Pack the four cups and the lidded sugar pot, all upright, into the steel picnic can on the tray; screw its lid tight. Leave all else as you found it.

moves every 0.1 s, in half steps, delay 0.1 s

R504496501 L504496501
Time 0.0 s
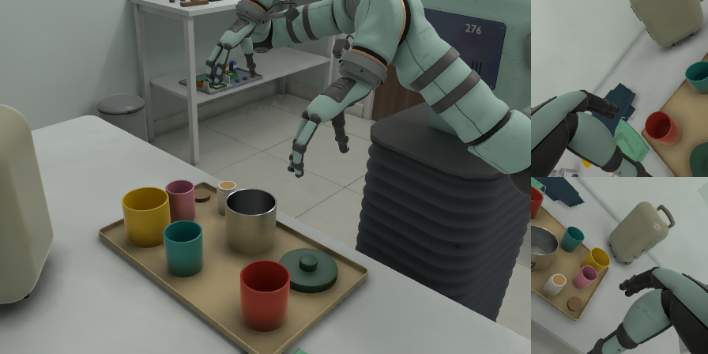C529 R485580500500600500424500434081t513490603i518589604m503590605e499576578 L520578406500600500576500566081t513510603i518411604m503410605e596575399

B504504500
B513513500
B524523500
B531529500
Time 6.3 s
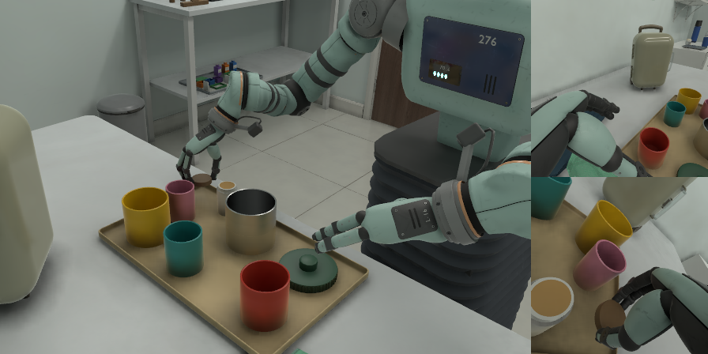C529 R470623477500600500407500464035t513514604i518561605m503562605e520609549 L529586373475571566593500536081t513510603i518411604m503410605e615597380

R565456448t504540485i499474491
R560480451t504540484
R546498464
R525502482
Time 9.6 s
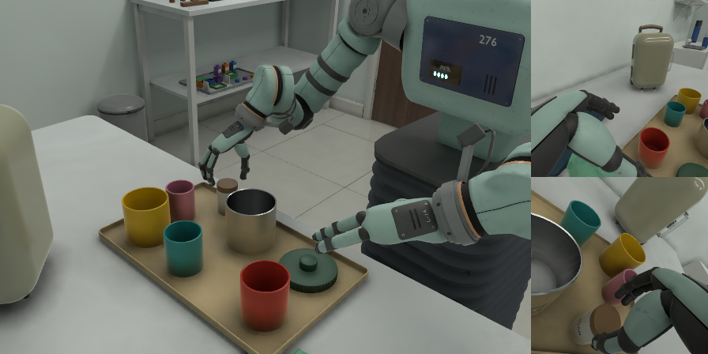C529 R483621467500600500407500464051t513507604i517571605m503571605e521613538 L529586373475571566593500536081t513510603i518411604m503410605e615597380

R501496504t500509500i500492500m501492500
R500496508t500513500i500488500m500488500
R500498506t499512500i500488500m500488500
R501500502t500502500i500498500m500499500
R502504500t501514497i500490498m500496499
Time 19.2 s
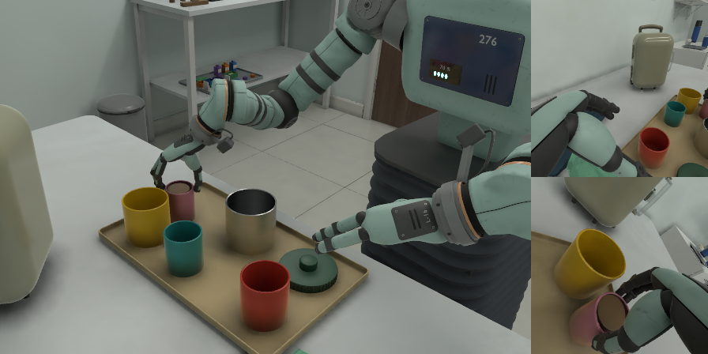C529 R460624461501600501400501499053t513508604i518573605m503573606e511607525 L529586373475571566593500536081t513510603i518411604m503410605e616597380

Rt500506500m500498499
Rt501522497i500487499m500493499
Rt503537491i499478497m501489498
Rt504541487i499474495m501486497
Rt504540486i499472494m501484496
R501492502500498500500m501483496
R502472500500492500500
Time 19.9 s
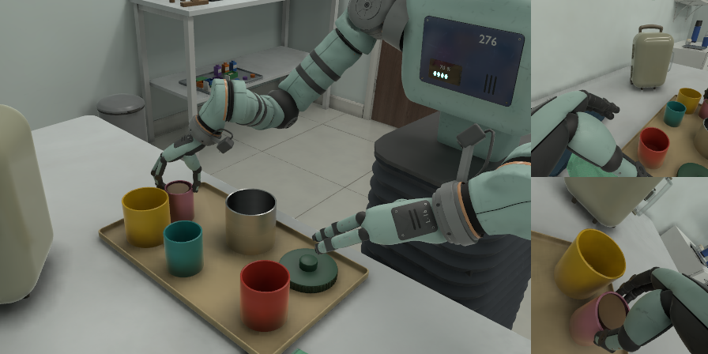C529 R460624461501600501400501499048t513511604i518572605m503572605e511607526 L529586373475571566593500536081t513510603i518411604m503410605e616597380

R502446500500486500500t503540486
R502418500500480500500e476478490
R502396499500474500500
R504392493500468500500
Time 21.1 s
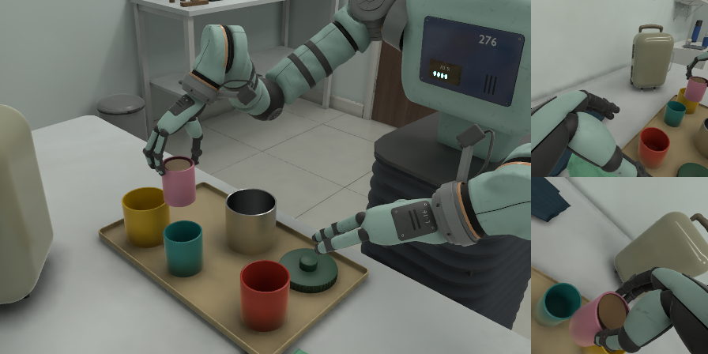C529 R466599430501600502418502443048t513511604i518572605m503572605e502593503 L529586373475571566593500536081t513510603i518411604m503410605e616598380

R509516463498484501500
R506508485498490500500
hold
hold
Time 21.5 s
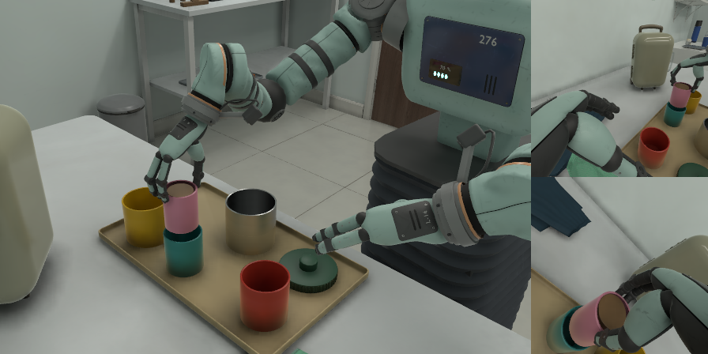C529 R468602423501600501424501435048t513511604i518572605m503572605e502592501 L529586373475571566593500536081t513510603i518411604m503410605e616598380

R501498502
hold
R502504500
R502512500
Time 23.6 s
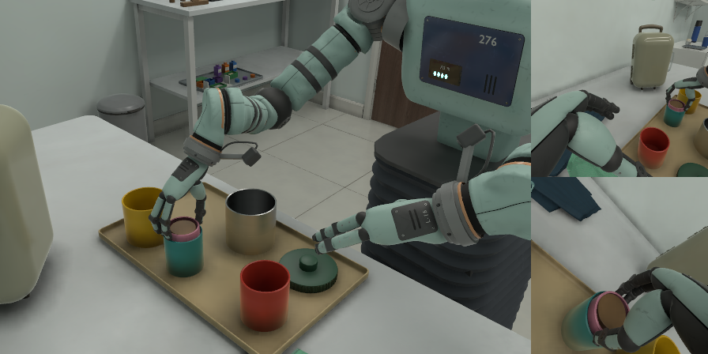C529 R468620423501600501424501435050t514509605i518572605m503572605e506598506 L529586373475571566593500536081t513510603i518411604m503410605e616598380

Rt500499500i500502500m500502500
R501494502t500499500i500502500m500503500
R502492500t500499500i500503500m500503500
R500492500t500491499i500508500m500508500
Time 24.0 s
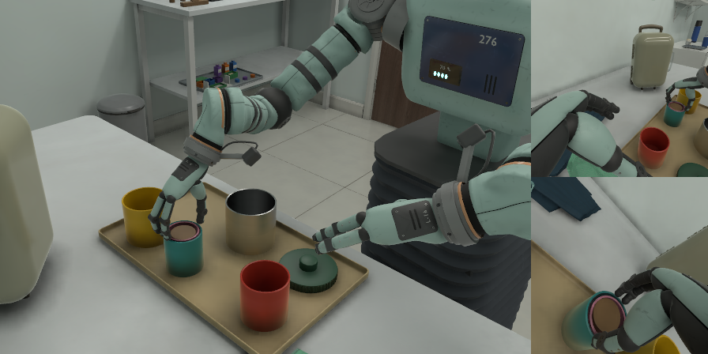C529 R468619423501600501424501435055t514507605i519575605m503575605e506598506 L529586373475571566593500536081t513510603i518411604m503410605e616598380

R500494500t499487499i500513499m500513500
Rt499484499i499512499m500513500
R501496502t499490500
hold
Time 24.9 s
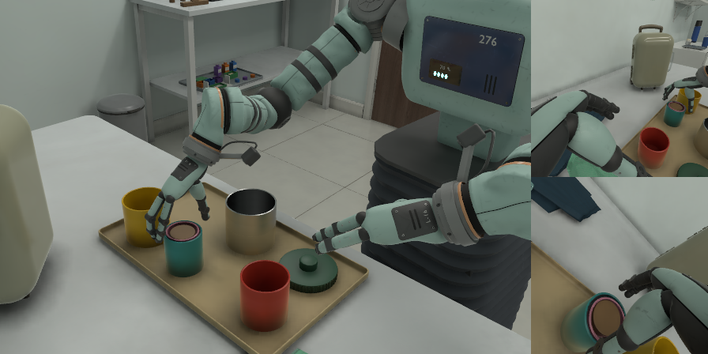C529 R467621423501600501424501435075t513497605i518585605m503585605e506599506 L529586373475571566593500536081t513510603i518411604m503410605e616598380

Rt500504500i500496500m500495500
Rt500504500i500496500m500495500
Rt500504500m500495500
Rt500504500i500497500m500495500
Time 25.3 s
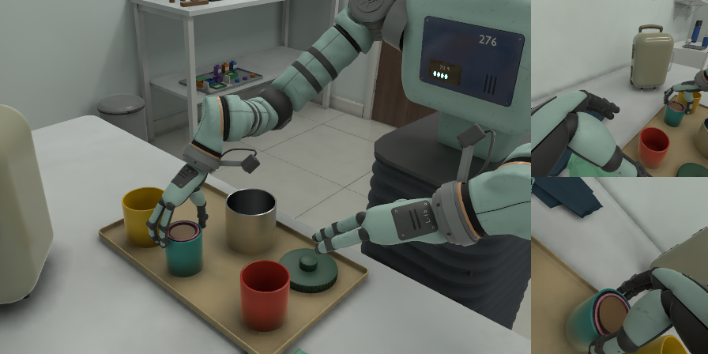C529 R467623423501600501424501435065t513502605i518578606m503579605e506599506 L529586373475571566593500536081t513510603i518411604m503410605e616598380

Rt500499500i500496500m500495500
Ri500501500m500495500
Rt501515500i500492501
Rt502533496i499482499m500492499
Rt503545490i499473497m500488498
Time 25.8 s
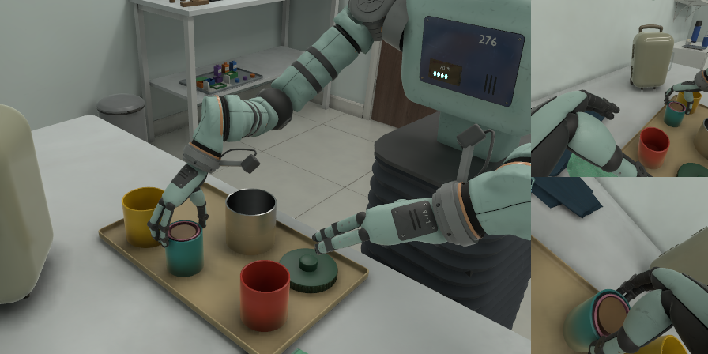C529 R467623423501600501424501435060t513503605i518576606m503575605e506599506 L529586373475571566593500536081t513510603i518411604m503410605e616598380

Rt503542490m501487498
Rt503542489i499473496m501485497
R500492500500498500500
R502474500500492500500i499472496
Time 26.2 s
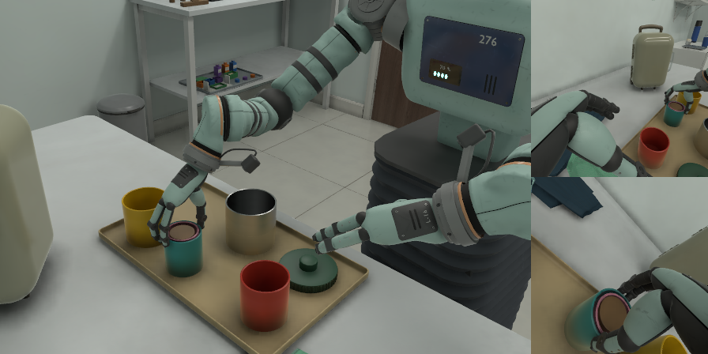C529 R467623423501600501425501434058t513505605i518576606m503576605e506599506 L529586373475571566593500536081t513510603i518411604m503410605e616598380

R507450498500486502500
R517430490500476500500
R530420481500468500500
R543424468500466500500
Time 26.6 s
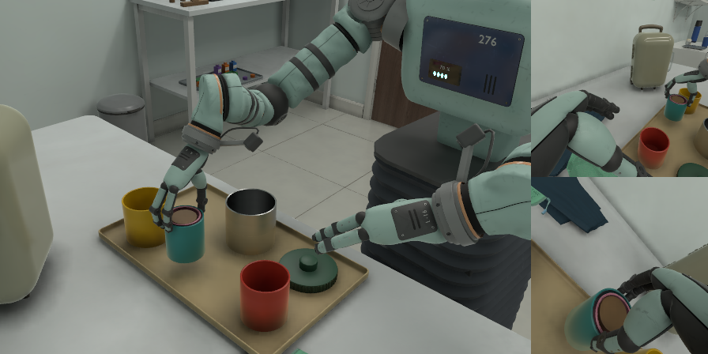C529 R471610420500600501437501422058t513505605i518576606m503576605e503594504 L529586373475571566593500536081t513510603i518411604m503410605e616598380

R556438456500466500500
R569454447498468500500
R577466441498470500500
R579476439500474500500
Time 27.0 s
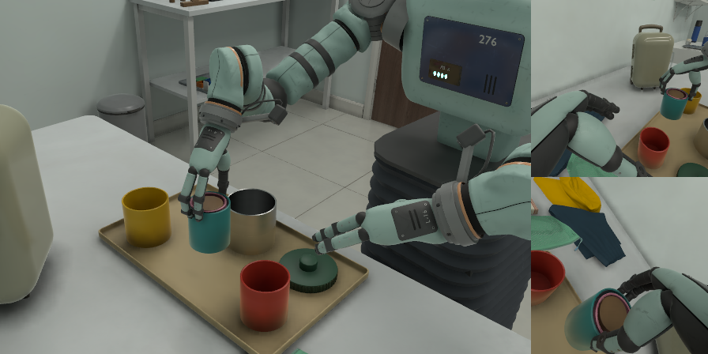C529 R485600409500600501458501409058t513505605i518576606m503576605e503590494 L529586373475571566593500536081t513510603i518411604m503410605e616598380

R579484439500476500500t502541489m501485498
R574494444500476498500
R563500454499474498500
R538504472498476500500
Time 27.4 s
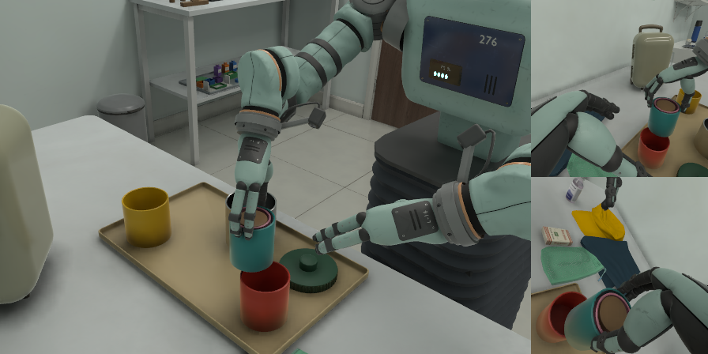C529 R501599396500600502476502403058t513505605i518576606m503576605e508587484 L529586373475570566593500536081t513510603i518411604m503410605e616598380

R517504490498482500500
hold
R501498504
hold
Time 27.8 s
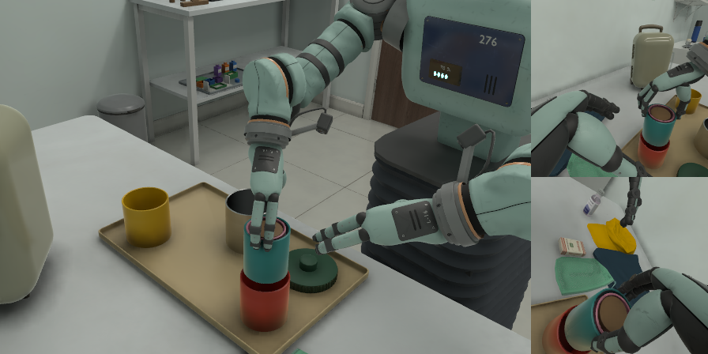C529 R503600394500600501484501401058t513505605i518576606m503576605e508587484 L529586373475571566593500536081t513510603i518411604m503410605e616598380

hold
hold
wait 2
R501498504
hold
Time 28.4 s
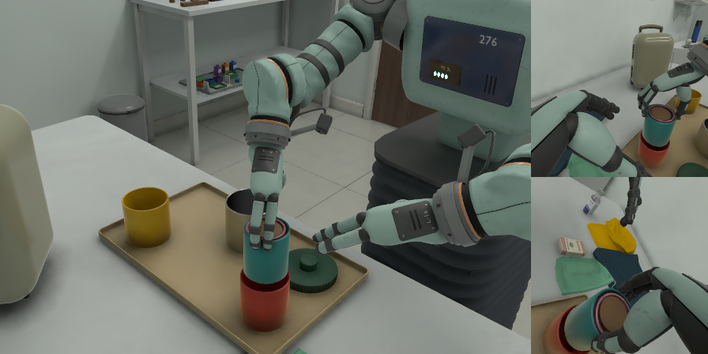C529 R503600395500600501484501401058t513505605i518576606m503576605e508588484 L529586373475570566593500536081t513510603i518411604m503410605e616598380

hold
R500494502
hold
R501498502
R501504502
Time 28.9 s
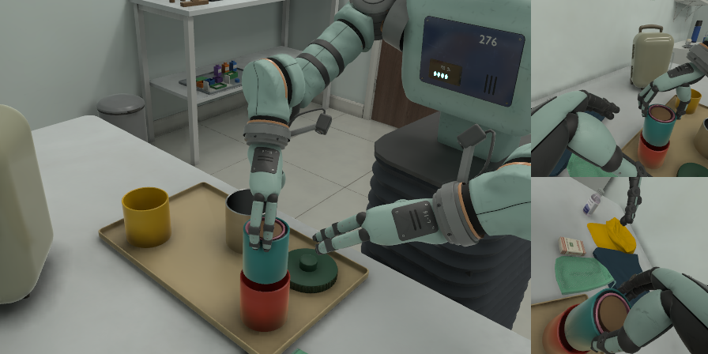C529 R502600395500600501484501401058t513505605i518576606m503576605e508588484 L529586373475570566593500536081t513510603i518411604m503410605e616598380

R501512502
R501520502
R501534502
R501554502
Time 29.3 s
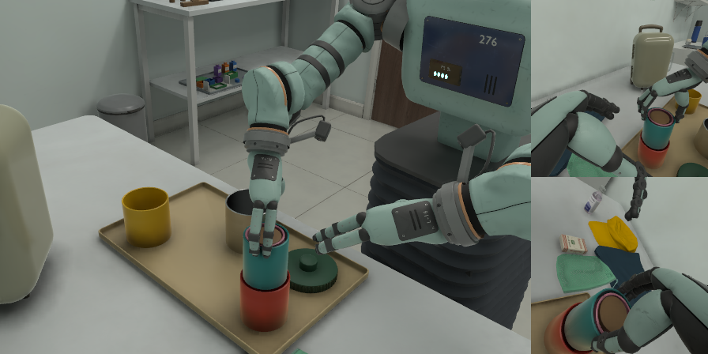C529 R502605395500600501484501401058t513505605i518576606m503576605e509590485 L529586373475570566593500536081t513510603i518411604m503410605e616598380

R501560502
R501552504
R501534504
hold
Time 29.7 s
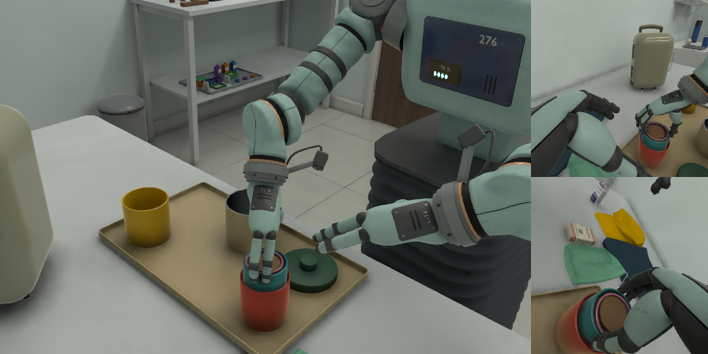C529 R503618395500600501484501401058t513505605i518576606m503576605e512595488 L529586373475570566593500536081t513510603i518411604m503410605e616598380

hold
hold
hold
R500498502t501532494i499479498m502488498
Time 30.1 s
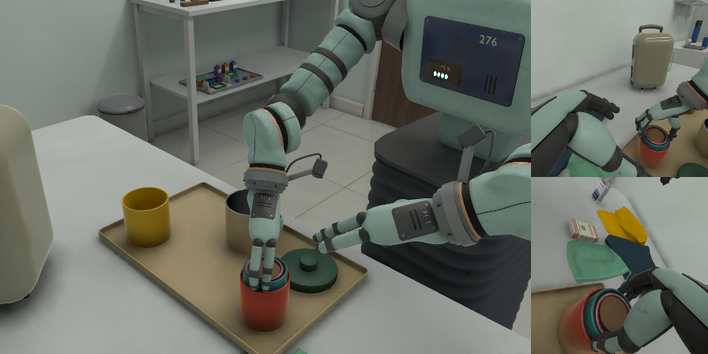C529 R502619395500600501484501401058t513505605i518576606m503576605e512595488 L529586373475570566593500536081t513510603i518411604m503410605e616598380

Rt500511500i500493500m501496500
Rt500499500i500501500m500501500
Rt500499500i500501500m499501500
R501494502t500499500i500502500m499502500
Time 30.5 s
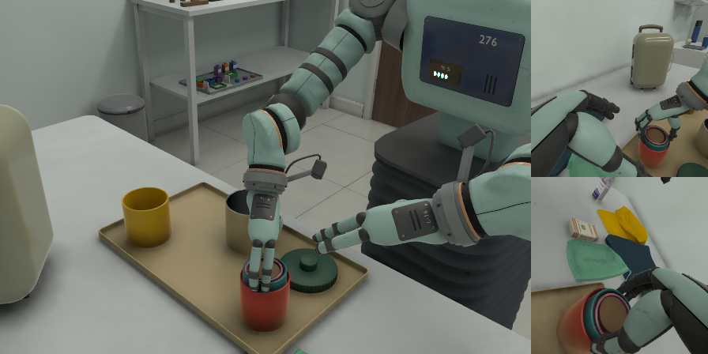C529 R502619395500600501484501401062t512502605i518577606m503577605e512595488 L529586373475570566593500536081t513510603i518411604m503410605e616598380

R501490502t500499500i500502500m500502500
R502490500t500495499i500506500m500506500
R500494498t500489499i499508500m501510500
Rt501487498i499508499m501510500
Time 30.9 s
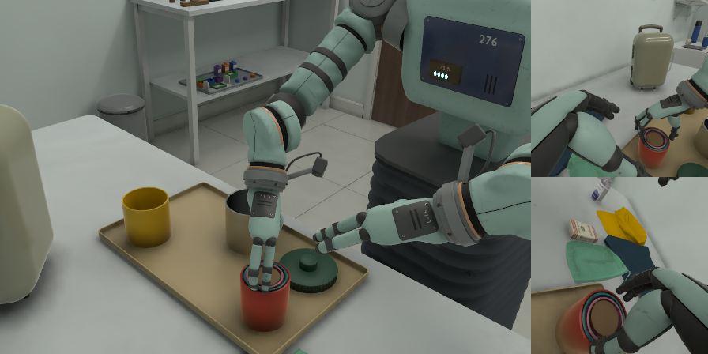C529 R502618394500600501484501401072t512498604i518583606m503583605e512595487 L529586373475570566593500536081t513510603i518411604m503410605e616598380

Ri500506499
Rt500496499i500503499
Rt500499500
hold
R501496502
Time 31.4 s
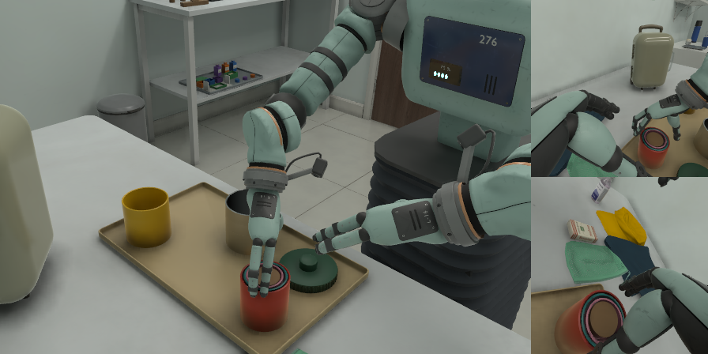C529 R502618394500600501484501401081t513489603i518588605m504589605e512595487 L529586373475570566593500536081t513510603i518411604m503410605e616598380

hold
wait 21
R501512504t500508502i500497501m500497500
R501526504t500510502i500495501m500495500
R501518502t500509501i500496500
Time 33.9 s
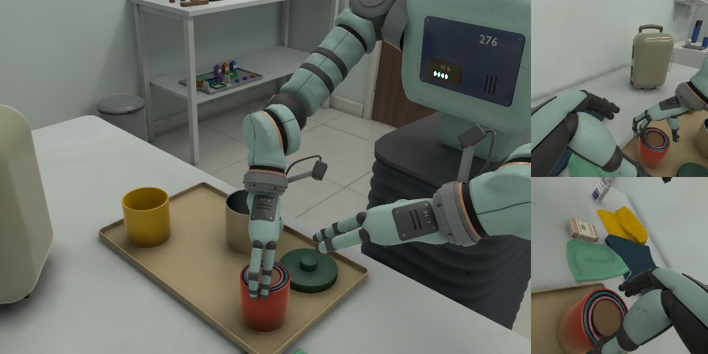C529 R502621394500600501484501401079t513495605i518585606m504587605e512596488 L529586373475570566593500536081t513510603i518411604m503410605e616598380

R501504502i500498500m500495500
Rt500498500i500504499m500495500
Rm500495500
Ri500504499m500495500
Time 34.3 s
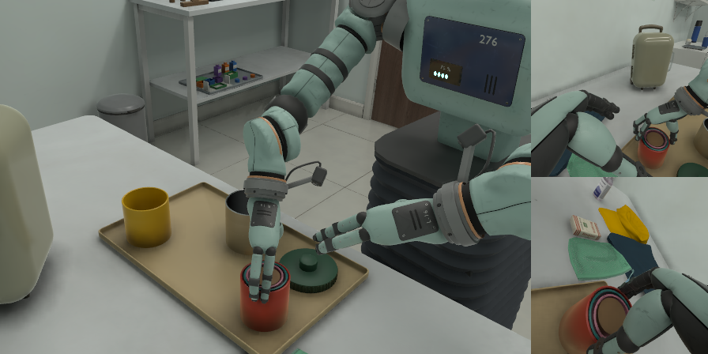C529 R503622394500600501484501401075t513495605i518585606m504582605e513596488 L529586373475570566593500536081t513510603i518411604m503410605e616598380

Rt500507501i500498500m500498500
Rt501525501i500486503m500493500
Rt502540497i499476503m500488499
Rt502542495i499474502m500483499
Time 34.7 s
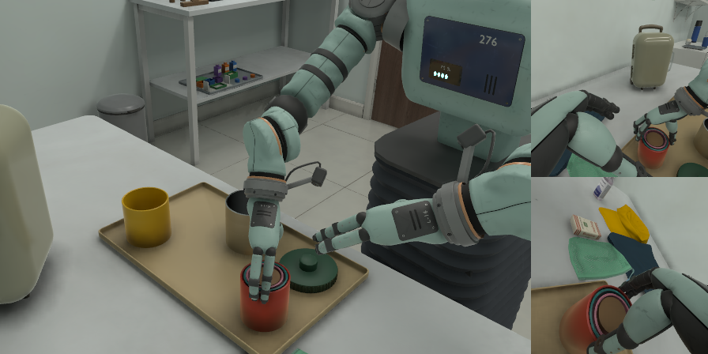C529 R503622394500600501484501401069t513500605i518582606m503581605e513596488 L529586373475570566593500536081t513510603i518411604m503410605e616598380

Rt501540494i499474501
R500494502500498500500m501482498
R494478507500496500500
R486458515500492500500
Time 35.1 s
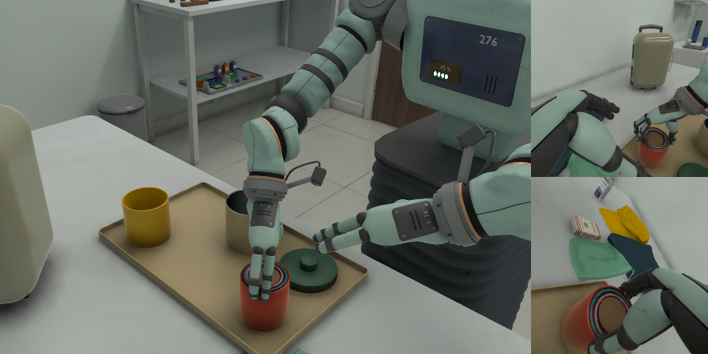C529 R502621395500600501485501401068t513500605i518580607m503580605e512596488 L529586373475570566593500536081t513510603i518411604m503410605e616598380

R469444533500490500500
R453440548500490500500
R442446560500490500500
R434456564500490500500
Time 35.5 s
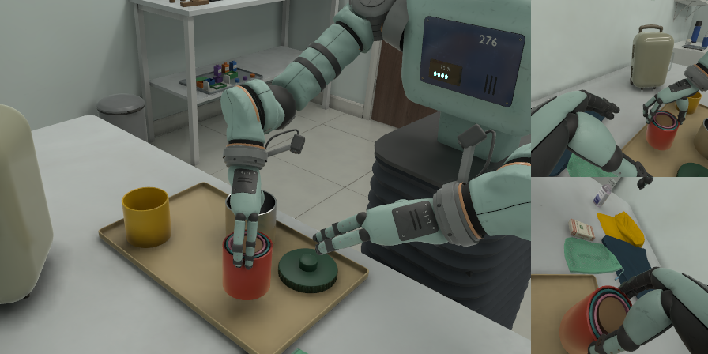C529 R492609404500600501493501400068t513500605i518580607m504580605e504591494 L529586373475570566593500536081t513510603i518411604m503410605e616598380

R432464565500490500500
R432466565500490500500
R432466565502490500500
R432466565502490500500e478480532
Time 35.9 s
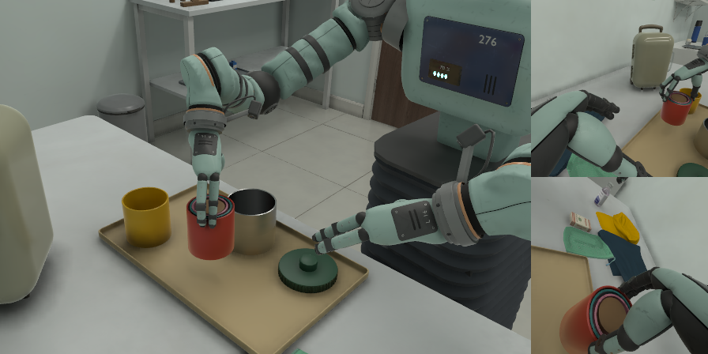C529 R477603418500600501501501400068t513500605i518580607m504580605e497587504 L529586373475570566593500536081t513510603i518411604m503410605e616598380

R433466568500490500500
R434468566500490500500
R432468565502490500500
R432470565502492500500
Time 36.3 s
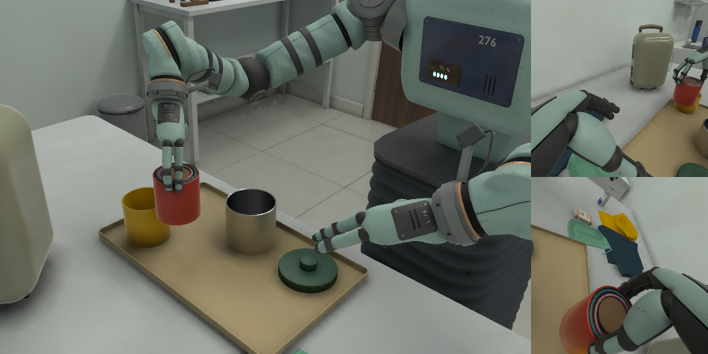C529 R461597432500600501509501400068t513500605i518580607m504580605e492581511 L529586373475571566593500536081t513510603i518411604m503410605e616598380

R434480566500492500500
R439492561500490502500
R458508543500488502500
R480518524500490500500
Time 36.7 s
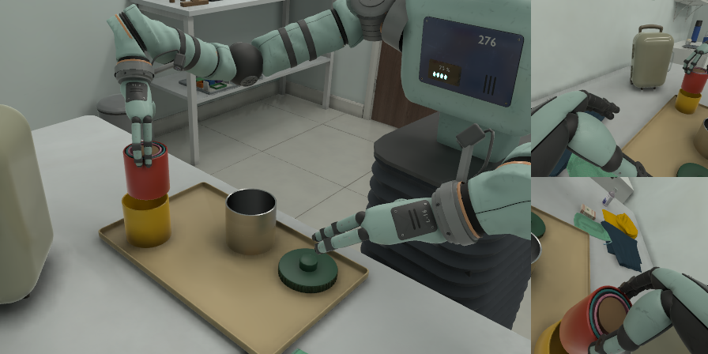C529 R448596444500600500517500401068t513500605i518580607m504580605e490577516 L529586373475571566593500536081t513510603i518411604m503410605e616598380

R493512511
Rt503541494i498477501m500483499
R504496501501500502500
hold
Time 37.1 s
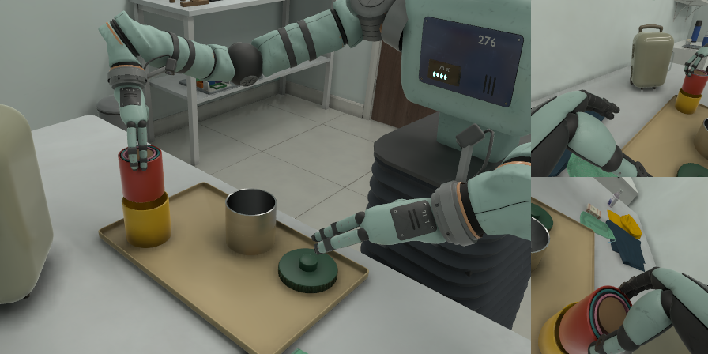C529 R447598446500600501519501402068t513500605i517581607m503580605e490577516 L529586373475571566593500536081t513510603i518411604m503410605e616598380

hold
R505502497
R505510495
R505518497
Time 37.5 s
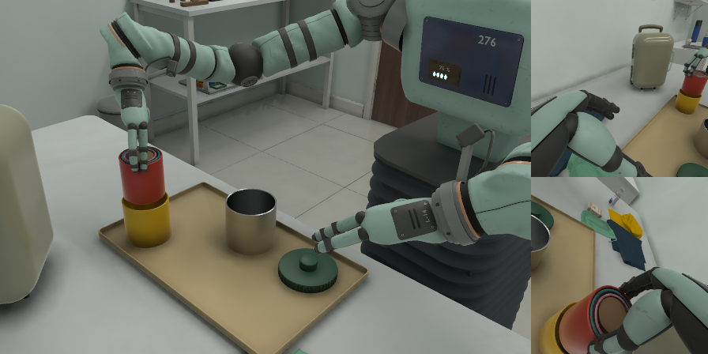C529 R447600445499600501519501402068t514500605i517581607m503580605e490578515 L529586373475571566593500536081t513510603i518411604m503410605e616598380

R504526501
R504546501
R502562500
R501562502t501540494m502483498
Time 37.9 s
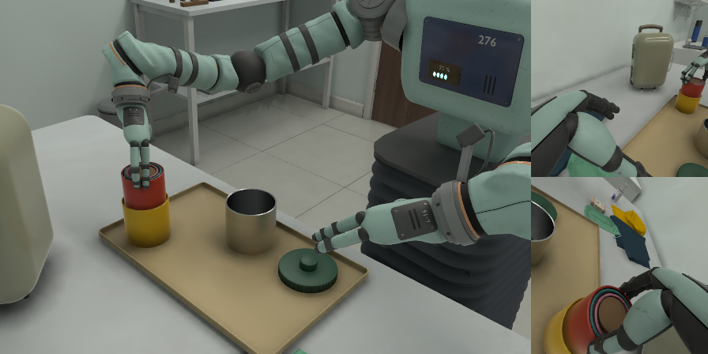C529 R447611445499600501519501402068t514500605i517581607m503580605e493583515 L529586373475571566593500536081t513510603i518411604m503410605e616598380

R504548501
R504524501
hold
hold
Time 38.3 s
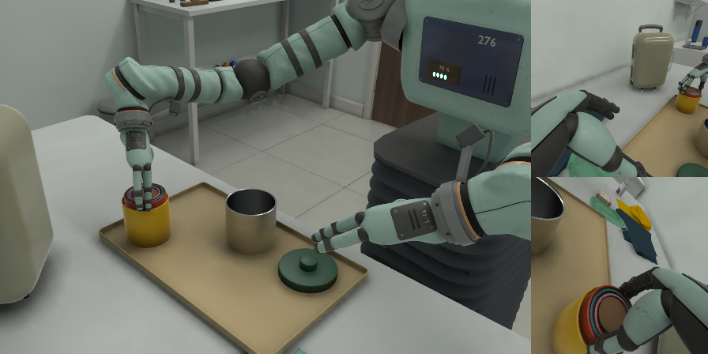C529 R447618445499600501519501402068t514500605i517581607m504580605e494586515 L529586373475571566593500536081t513510603i518411604m503410605e616598380

hold
Rt500540494
hold
Re503500486
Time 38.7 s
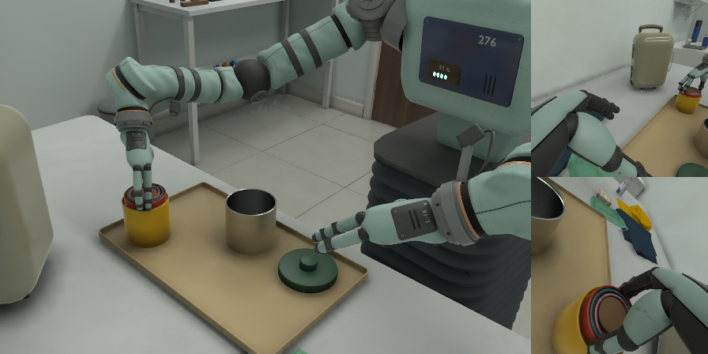C529 R447618445499600501519501402068t513500605i517581607m504580605e494586515 L529586373475571566593500536081t513510603i518411604m503410605e616598380

R504492499
hold
hold
hold
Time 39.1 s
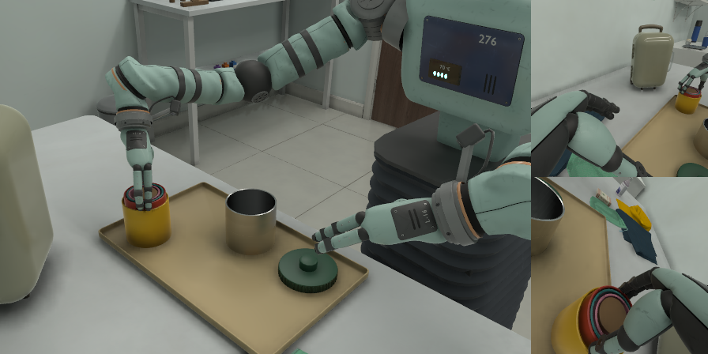C529 R448618445499600501519501402068t512500605i517581607m504580605e495586514 L529586373475571566593500536081t513510603i518411604m503410605e616597380

R502496500t500535497i499483501m501485500
Rt501522501i499495501m501492500
Rt502499501i500514494m500503498
Rt501477490i500523488m500519491
Rt501470486i500527484m500528486
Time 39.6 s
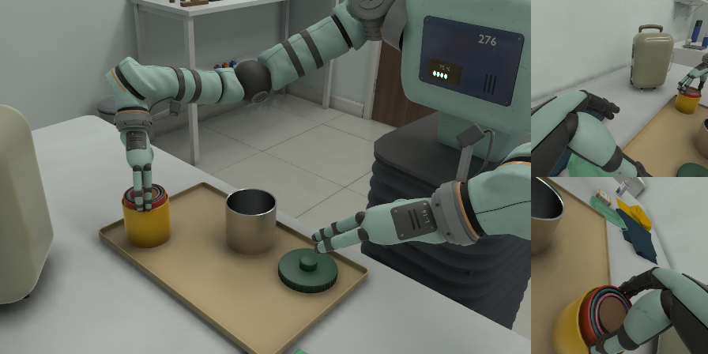C529 R447618445499600501519501402073t513500606i517587605m504584605e495586514 L529586373475571566593500536081t513510603i518411604m503410605e616597380

Rt499474486i500516490
Rt500486490i500509493
hold
Rt500497497
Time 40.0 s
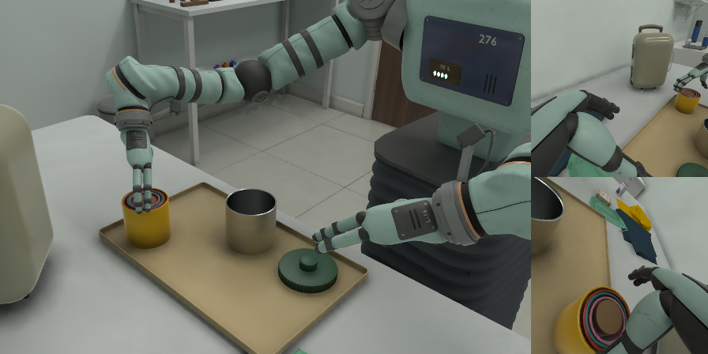C529 R448617445499600501519501402081t513471591i518609591m504610592e495586514 L529586373475571566593500536081t513510603i518411604m503410605e616597380

R502504500t500504503i500494505m500494504
R502518500i500494504m500494504
R502520499t500504503i500494505m500495504
R502510500t500502502i500494505m500495504
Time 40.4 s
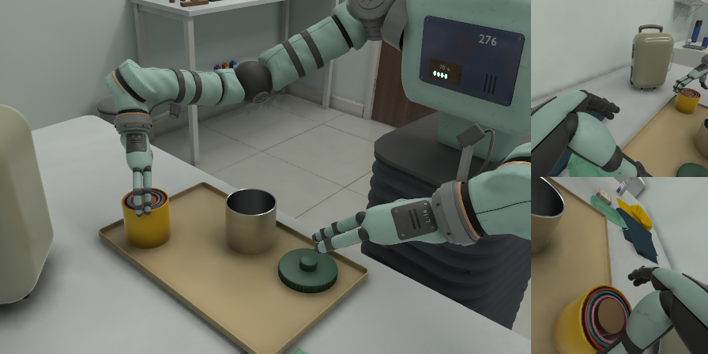C529 R447620445499600501519501402081t513473593i518605594m504606595e496587513 L529586373475571566593500536081t513510603i518411604m503410605e616597380

Rt500501501i500495504m500496504
R502496500t500501501i500492505m500495504
Rt500503502i500491505m500495504
Rt500504502m500494503
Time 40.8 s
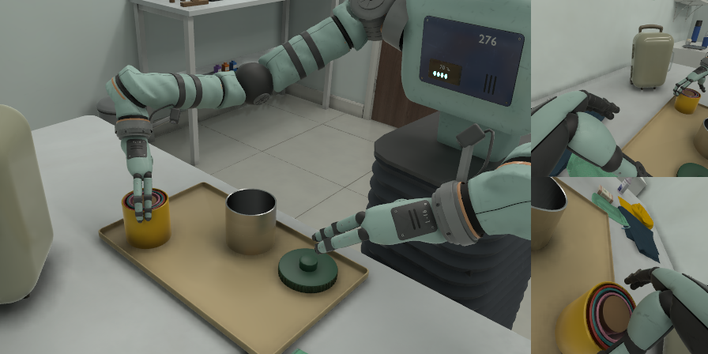C529 R447621444499600501519501402081t513475595i518598599m504601599e496587513 L529586373475571566593500536081t513510603i518411604m503410605e616597380

Rt500504503i500493504m500494504
Rt500504503i500494503m500494503
Rt500504503i500494503m500495503
Rt500505502i500495502m500494502
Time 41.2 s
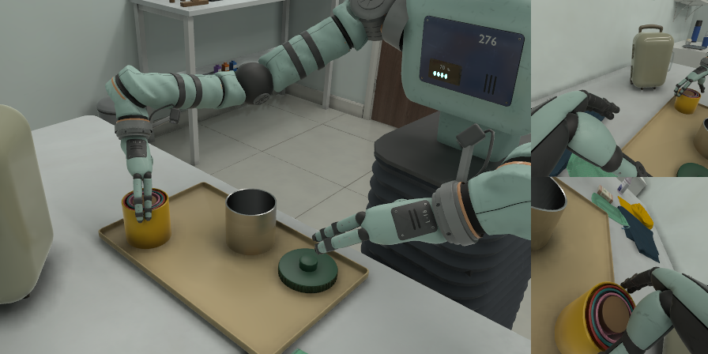C529 R447621444499600501519501402081t513480598i517590604m504594604e496587513 L529586373475571566593500536081t513510603i518411604m503410605e616597380

Rt500504502i500496501m500494501
Rt500505503i500501500m500495501
Rt500504502i500502499m500495500
Rt500506503m500494500
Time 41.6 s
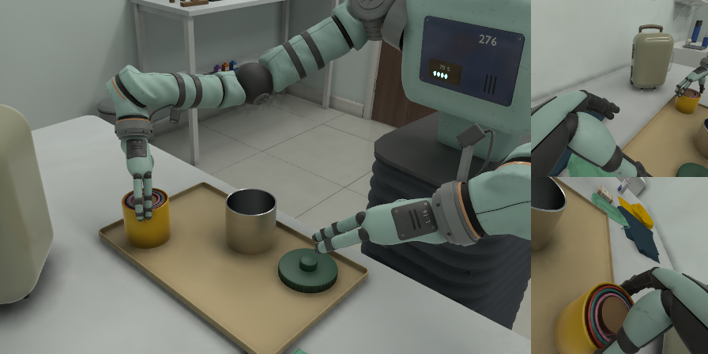C529 R447621444499600501519501402081t513485601i517587605m504587605e496587513 L529586373475571566593500536081t513510603i518411604m503410605e616597380

Rt500507503
Ri500502499m500499500
Rt499500500m500499500
Rt500514503i500492502m500493500
